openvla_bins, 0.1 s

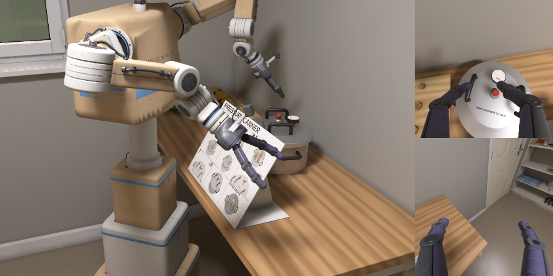R 143 70 1012, 75 66 -6, -40 38 -83, 126, tips 0 -75 146, 0 74 147. L 273 -177 1700, 61 67 43, 21 39 -90, 46, tips 0 32 146, 0 -31 146. Base. Camera 801, 1 -91 -40

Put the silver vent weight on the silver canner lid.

128 128 128 128 128 128 255 128 128 128 128 128 128 128 115 141 129 136 124 94 128 128 128 128 128 128 128 128 128
